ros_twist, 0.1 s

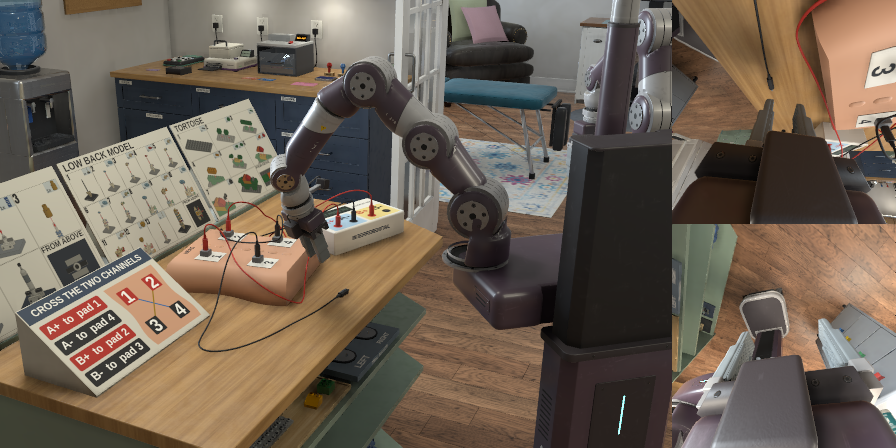R 345 -228 1053, 0 0 -100, 0 -100 0, 94. L 335 448 914, 19 -35 -92, 89 45 1, 30. Base. Camera -1280 808 1600, 91 -23 -35, -24 -97 0

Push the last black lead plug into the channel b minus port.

right_twist: {linear: {x: -0.001, y: 0.003, z: 0.001}, angular: {x: 0.00, y: 0.00, z: 0.00}}
right_gripper: {position: 0.094}
left_twist: {linear: {x: -0.096, y: -0.029, z: -0.105}, angular: {x: -0.61, y: -0.41, z: 0.63}}
left_gripper: {position: 0.030}
cmd_vel: {linear: {x: 0.000, y: 0.000}, angular: {z: 0.00}}
